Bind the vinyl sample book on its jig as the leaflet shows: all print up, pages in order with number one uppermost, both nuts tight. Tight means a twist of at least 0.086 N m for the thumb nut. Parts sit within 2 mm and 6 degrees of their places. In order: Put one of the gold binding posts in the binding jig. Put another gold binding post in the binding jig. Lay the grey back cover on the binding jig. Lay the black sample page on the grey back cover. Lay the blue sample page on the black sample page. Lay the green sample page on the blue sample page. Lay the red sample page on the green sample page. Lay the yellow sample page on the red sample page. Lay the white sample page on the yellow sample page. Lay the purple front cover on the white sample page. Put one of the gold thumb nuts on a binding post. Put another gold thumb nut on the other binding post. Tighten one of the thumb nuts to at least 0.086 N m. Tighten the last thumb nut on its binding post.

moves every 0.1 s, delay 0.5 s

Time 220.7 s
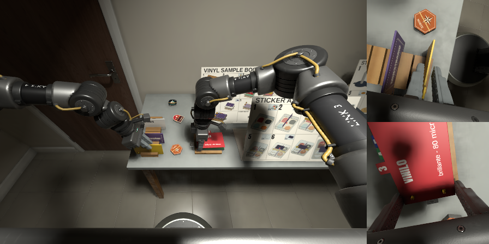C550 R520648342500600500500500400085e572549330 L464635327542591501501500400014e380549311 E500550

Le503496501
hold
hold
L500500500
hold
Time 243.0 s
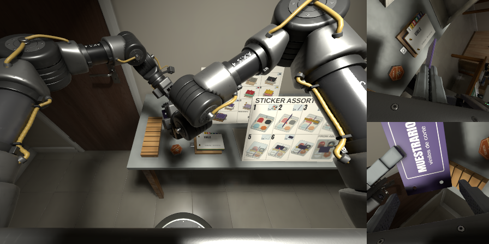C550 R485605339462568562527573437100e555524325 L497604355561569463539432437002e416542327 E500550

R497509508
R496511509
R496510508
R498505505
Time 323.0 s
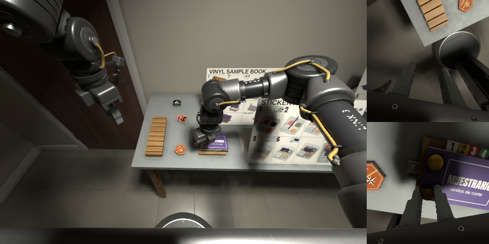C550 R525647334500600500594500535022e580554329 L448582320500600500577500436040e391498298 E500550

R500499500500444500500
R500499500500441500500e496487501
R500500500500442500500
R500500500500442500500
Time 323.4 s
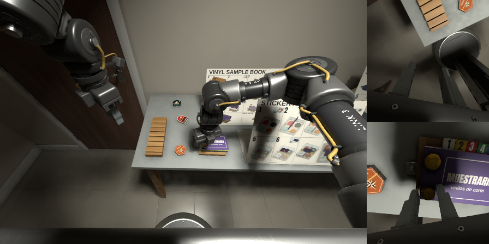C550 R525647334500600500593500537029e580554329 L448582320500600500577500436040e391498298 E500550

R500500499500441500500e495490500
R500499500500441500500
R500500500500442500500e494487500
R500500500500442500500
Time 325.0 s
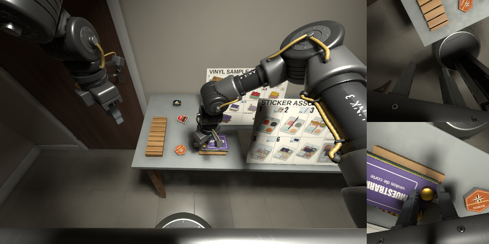C550 R525646334501600500426501432029e571537329 L448581320500600500577500436040e391497298 E500550

R500499500500467500500
R500500499500488500500
R500500500
hold
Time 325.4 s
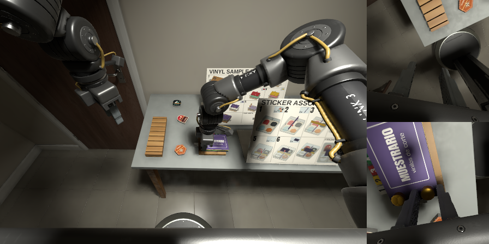C550 R525646334500600500517500401029e572537329 L448581320500600500577500436040e391497298 E500550

hold
hold
hold
hold
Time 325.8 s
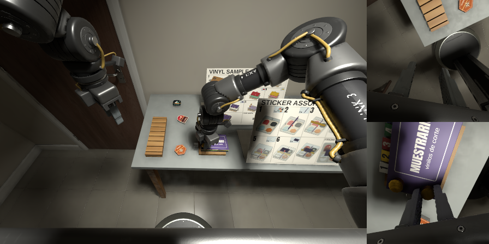C550 R525646334500600500546500411021e571536329 L448581320500600500577500436040e391498298 E500550

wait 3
R501500500500524500500
R501500500500549500500
R501500500500557500500
R500500500500559500500
R500500500500559500500e505510501
R500500500500557500500
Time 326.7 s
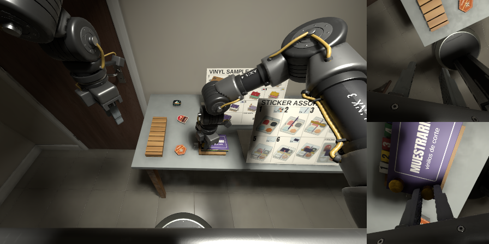C550 R525646334500600500532500405021e572536329 L448581320500600500577500436040e391498298 E500550

R500500500500558500500
R500500500500558500500
R500500500500559500500e503510500
R500500500500557500500
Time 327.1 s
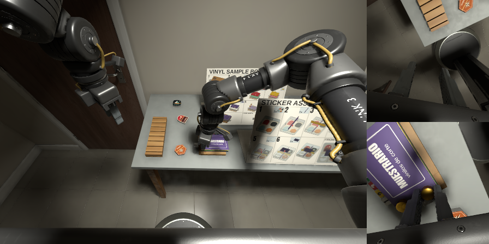C550 R525646334500600500447500415021e575542329 L448582320500600500577500436040e391498298 E500550

R500500500500557500500
R500501500500558500500e503508500
R500501500500558500500
R500500500500558500500
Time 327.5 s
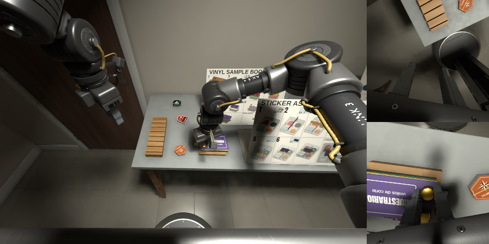C550 R525646334500600500401500487021e577547329 L448582320500600500577500436040e391498298 E500550

R500500500500558500500e502505500
R500501500500559500500e500498500 Le501499501
R500500500500558500500
R500500500500557500500e502504500
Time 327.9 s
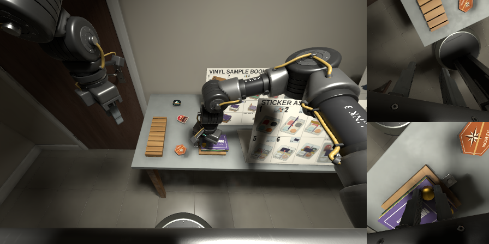C550 R525646335500600500427500568021e579550329 L448581320500600500577500436040e391497298 E500550

R500500500500558501500e500498500 Le500499499
R500500500500558500500
R500500500500558500500e502506500
R500500500500554500510
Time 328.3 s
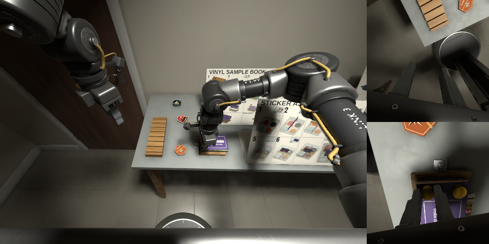C550 R525647335500600500505500600021e580552329 L448582320500600500577500436040e391498298 E500550

R500500500500534500508
R500500500500512500500
hold
R500500500500496501500
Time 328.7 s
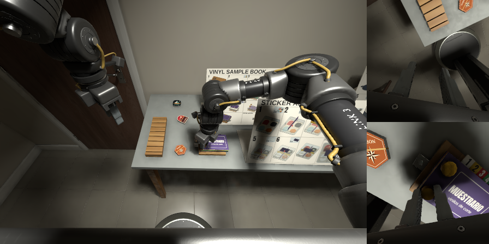C550 R525646334500600500573500568021e580553329 L448582320500600500577500436040e391497298 E500550

R500500500500475501500
R500500500500453500500e497491501
R500500500500442500500
R500500500501441500500e494488500
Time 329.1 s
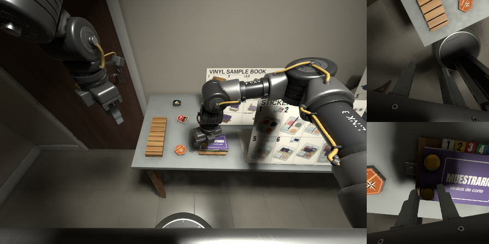C550 R525646334500600500595500532031e580555329 L448581320500600500577500436040e391497298 E500550

R500500499500441500500
R500499499500441500500
R500500500500442500500
R500500500500442500500e492488500
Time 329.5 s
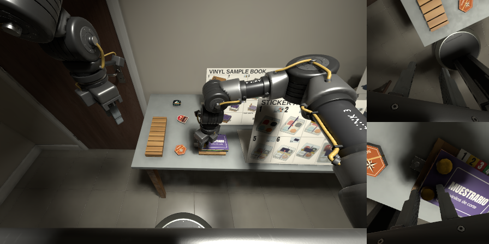C550 R525646335499600500561501579029e580552329 L448581320500600500577500436040e391497298 E500550

R500499500500442500500
R500499500500441500500
R500500500501442500500e495489500
R500500500501442500500
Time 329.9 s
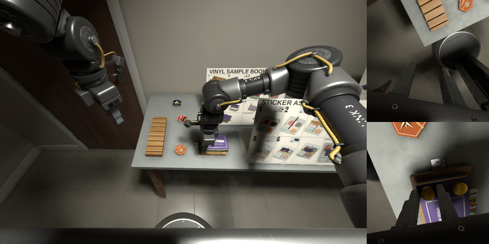C550 R525646334500600500476500597029e578548329 L448581320500600500577500436040e391497298 E500550

R500500500500441500500
R500500500500442500500e494489499
R500499500500442500500
R500499500500442500500
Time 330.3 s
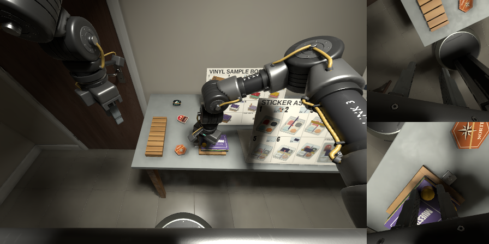C550 R525646335500600500415500553029e576544329 L448581320500600500577500436040e392497298 E500550

R500500500500441500500e500498500
R501500500500441500500
R501500500500441500500e502501500
R500500500500441500500
